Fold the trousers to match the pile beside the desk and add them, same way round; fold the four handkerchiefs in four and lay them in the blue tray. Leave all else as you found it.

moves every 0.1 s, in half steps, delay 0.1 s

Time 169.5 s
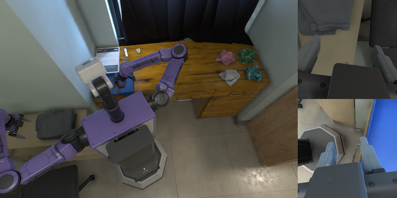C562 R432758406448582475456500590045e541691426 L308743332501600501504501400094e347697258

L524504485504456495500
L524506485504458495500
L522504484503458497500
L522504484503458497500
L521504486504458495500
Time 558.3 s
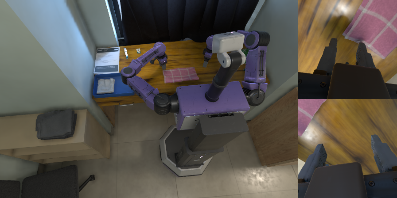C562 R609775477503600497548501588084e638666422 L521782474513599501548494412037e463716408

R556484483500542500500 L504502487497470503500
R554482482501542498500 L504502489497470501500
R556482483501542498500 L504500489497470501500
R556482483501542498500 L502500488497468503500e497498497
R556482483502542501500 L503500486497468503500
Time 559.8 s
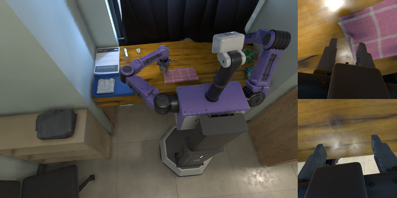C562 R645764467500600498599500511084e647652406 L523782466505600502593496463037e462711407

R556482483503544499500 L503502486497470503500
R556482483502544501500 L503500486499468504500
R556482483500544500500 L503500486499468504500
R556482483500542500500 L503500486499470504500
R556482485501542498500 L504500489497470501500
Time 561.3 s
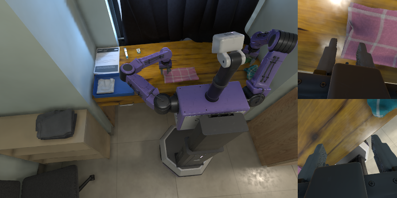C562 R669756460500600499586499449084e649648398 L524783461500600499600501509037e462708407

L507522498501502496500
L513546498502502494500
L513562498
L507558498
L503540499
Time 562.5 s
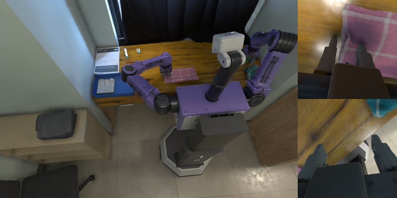C562 R669756460501600499586499449084e649648398 L526794460502600500600498508037e464713409

L500510500
L500510500
L500510500
L500510500
hold
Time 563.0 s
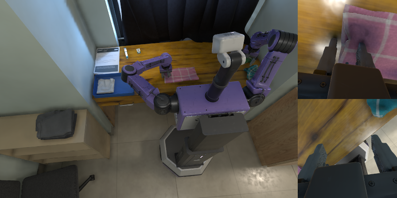C562 R669756460501600500586499449084e649648398 L526795460502600501600498508037e464713409

hold
hold
L498508499500500500494
hold
L498508499500500500492
hold
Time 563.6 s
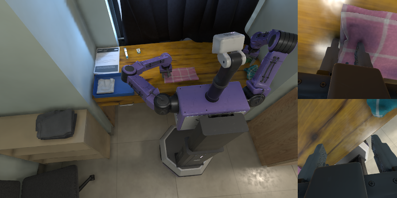C562 R669756459500600499586499449084e649648398 L526795460503600501600497507024e464713409

L496508499498500499494
hold
L496508499498500499491
L496508499500500500491
L498510499500500500495
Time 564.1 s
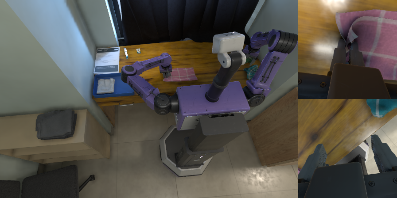C562 R669756459500600500586499449084e649648398 L526795460504600500600496507011e463713408

L498510499499500502495
hold
L498508499
hold
hold
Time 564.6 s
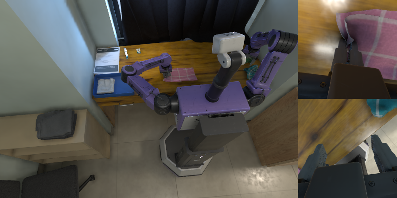C562 R669756460500600500586499449084e649648398 L526795460504600500600496507008e464713408

L497494501499500502500
L497484501499498504500
L499474502500498506500
L502468501499498508500
L506464500500500513500
L513460500499500516500
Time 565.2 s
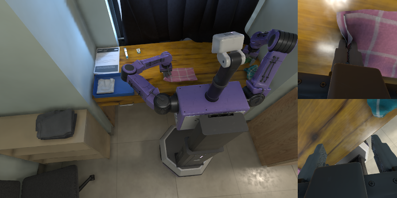C562 R669756460501600499586499449084e649648398 L526792460501600500600499508008e464711409

L518460502497500522500e535468527
L518462502497500522500e539472528
L515472501499500516500
hold
hold
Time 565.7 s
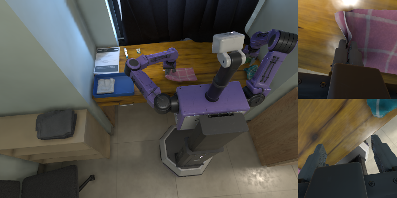C562 R669756460501600499586499449084e649648398 L529783461487599499599513508008e471704414

hold
hold
hold
hold
hold
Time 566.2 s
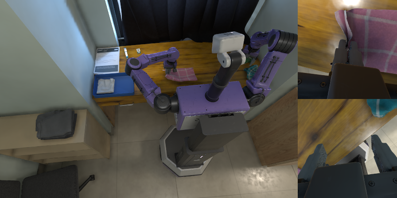C562 R669756460501600499586499449084e649648398 L529783461486599499599514508008e472704414

hold
L496502501
L475504498499500496500
L453508497499500489500
L434510495501500485500
L426510494501500484500e433524442
L424510494501500484500
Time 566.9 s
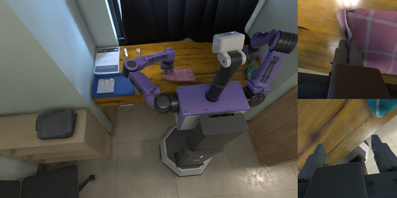C562 R669757460500600499586499449084e649648398 L523784460491600499599509508008e466705410

L424510494501500485500
L420506494
L413504494
L410500493
L408500493500500500500e466510449
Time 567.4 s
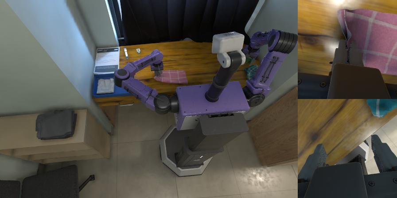C562 R669756460500600499586499449084e649649398 L504786459500600500600500508008e452709395

L408500493
L411500494499500502500
L436492496501500511500
L465484497500500519500
L490476499498500527500
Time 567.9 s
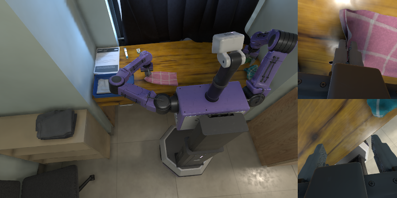C562 R669756460501600499586499449084e649648398 L487786457499600500600501508008e448710387

L500474500496500530500
L508476501497500535500
L516478501498500539500e534478551
L523480501497500541500e543478561
L527478502496500543500e552474566
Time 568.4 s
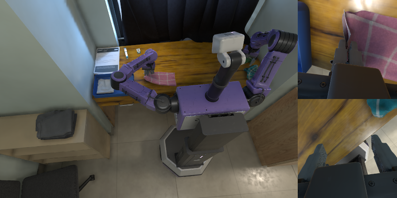C562 R669756460501600499586499449084e649649398 L487781457473596498596527508008e453705396

L527476502496500543500e556474565
L528476503496500543500e567466566
L535482503497500541500e575470567
L541488503498500537500
L546494502499500535500
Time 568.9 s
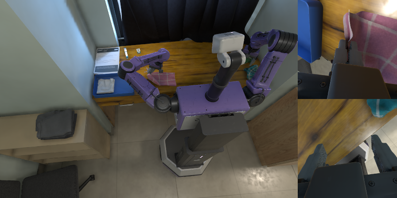C562 R669756460501600499586499449084e649648398 L493776458447585495585553507007e464700408

L547496503499500535500
L549496504497500535500
L547494505498500533500e597488545
L533496502499500523500
L516498501
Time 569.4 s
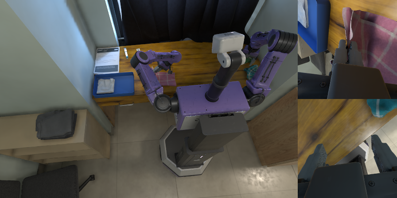C562 R669756460501600499586499449084e649648398 L503775459427568494568573505007e484695420

hold
hold
hold
hold
hold
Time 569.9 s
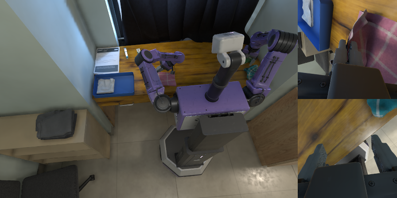C562 R669756460501600499586499449084e649648398 L505775459424564494564577506007e489695422

hold
hold
hold
L521506494499502504500
L539514490499506508500
L557518487498506512500
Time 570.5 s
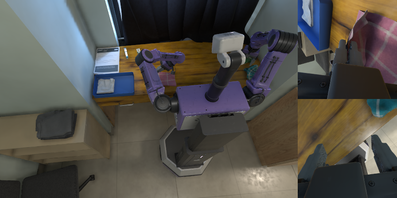C562 R669756460501600499586499449084e649648398 L508776458423563494563578504007e492695423

L561520487500506513500e565516520
L561518489499506510500e570514517
L559522486499506510500e565518513
L561526489500506506500e562520510
L564532485500506500500e550526508
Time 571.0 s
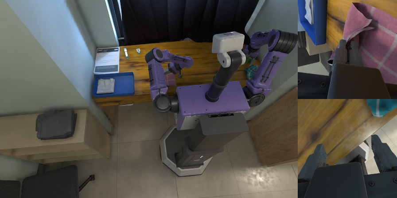C562 R669756460501600499586499449084e649648398 L519780456418557497557582501007e504697426

L566536486499506496500e546530507
L566536486501506492500e540528505
L558536490499504489500e528528503
L553532492501502485500e516530503
L548530495499502483500e506526502
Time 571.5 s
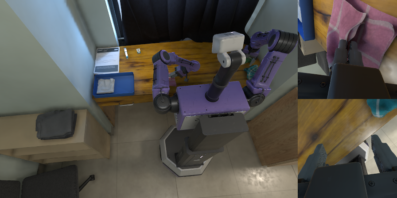C562 R669756460501600499586499449084e649648398 L534788453421561500561579499007e515705428

L544528496499500483500
L530520497500500487500
hold
hold
hold
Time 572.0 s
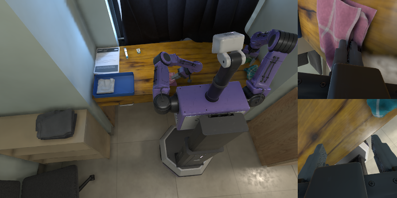C562 R669756460500600499586499449084e649648398 L540792453426567500567574499007e516708428

hold
hold
L508496501502502501500
L517494499502504501500
L519496500502506501500
L517500499
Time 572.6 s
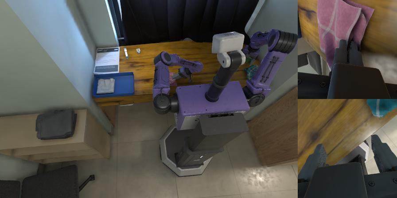C562 R669756460501600499586499449084e649648398 L542791453426567502567575498007e518707428

L515504499500504500500
L513506500
hold
L504502499
hold
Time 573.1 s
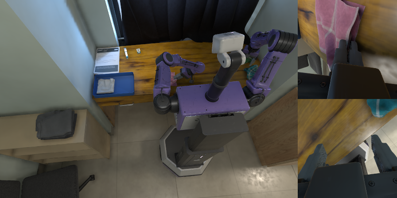C562 R669756460501600499586499449084e649648398 L544792453425567503567575497007e520708428

hold
L500500500
hold
L500498500499500496512
L500496500499500489500e474498502
L502492501499500485500
L502492501499500483500
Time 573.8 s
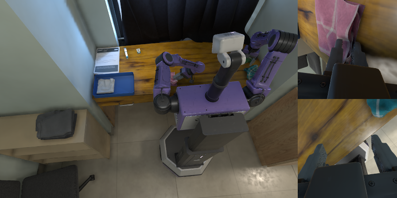C562 R669756460500600499586499449084e649648398 L544792453427568503568573497019e518708428

L508494501499500478504
L520498498499500470500e449506500
L530500499497500463500e448512499
L534502499499500460500e442520498
L528496499498500461506
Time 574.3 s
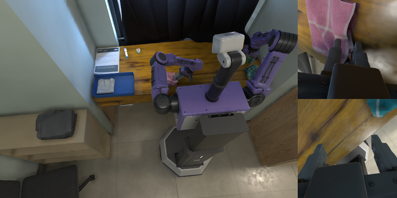C562 R669756460500600499586499449084e649648398 L547791453441580503580559496023e509708428

L516486497499498464500
L503476497499496466500
L496470494498496468500
L492468493498496468500
L492468493499496470500e426500475
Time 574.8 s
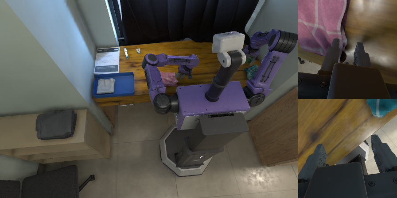C562 R669756460500600499586499449084e649648398 L551788452464593501593536497029e495709426

Re501502498 L484468492499496470512e423506470
L467468491498496474500e417506464
L452466492500496475500e413502456
L444468492499496477500e413504450
Re500500500 L442468491499496477500
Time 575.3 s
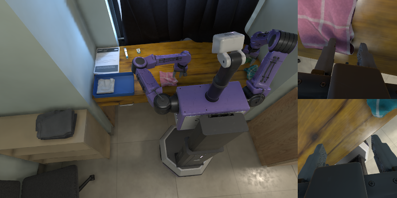C562 R669756460500600499586499449084e649648398 L546781451485599500599515500041e478709419

L442466491499496477500
L452472492500496481500
hold
hold
L498498499
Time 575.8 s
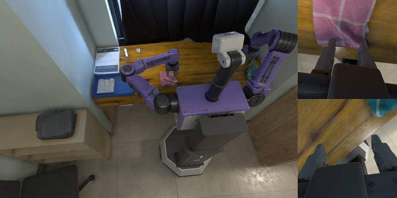C562 R669756460501600499586499449084e649648398 L535774449501600501600499503041e462710407

L500500500
hold
hold
hold
L473512506
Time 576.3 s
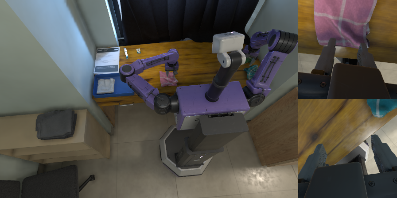C562 R669756460501600499586499449084e649648398 L535774449500600500600500503041e462710407

L446524511500496500500
L423534517498494499500
L420540518498494499500
L426560520499496496500e470530463
L439576518501498492500e474542464
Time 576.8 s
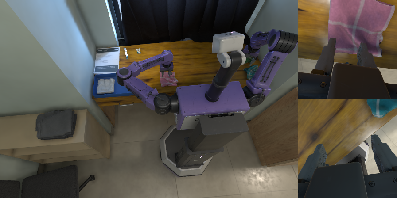C562 R669756460501600499586499449084e649648398 L524779451501600500600499505041e457711402

L460578512
L479564506
L493542502
hold
hold
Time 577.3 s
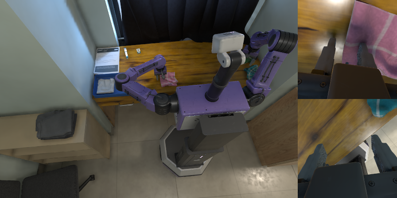C562 R669756460501600499586499449084e649648398 L516794454504600500600496506041e454718398

hold
hold
hold
L500504500
L500506500
L501510498
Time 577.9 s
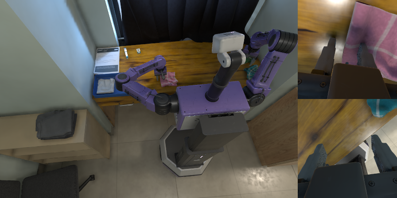C562 R669756460501600499586499449084e649648398 L516794454504600500600496506041e454719398

L500508500
L500510500
L500510500
hold
hold
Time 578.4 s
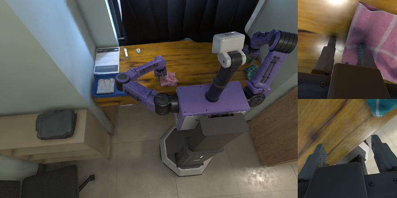C562 R669756459500600500586499449084e649648398 L516795454504600500600496506041e455719398

hold
hold
hold
L500508500499500502500
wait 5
L500508500500500500494
hold
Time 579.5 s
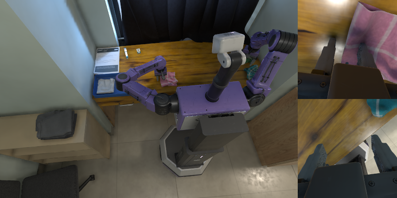C562 R669756459500600500586499449084e649648398 L516795454504600500600496506041e455719398

L498508499500500500492
hold
L496508499499500497493
hold
L496508499499500497490
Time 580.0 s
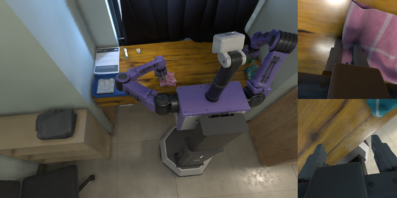C562 R669756460500600500586499449084e649648398 L516795454505600501600495506021e454719398

L496508499500500500490
L498508499500500500494
L498508499499500502494
L498508499497500501495
L498508499497500501495
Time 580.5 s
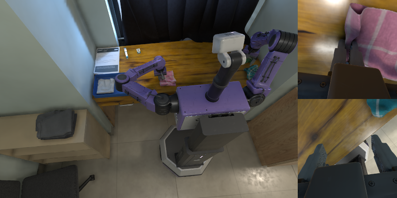C562 R669756460500600500586499449084e649648398 L516795454506600501600494506009e454719397

hold
L499508497500500500500
hold
hold
hold
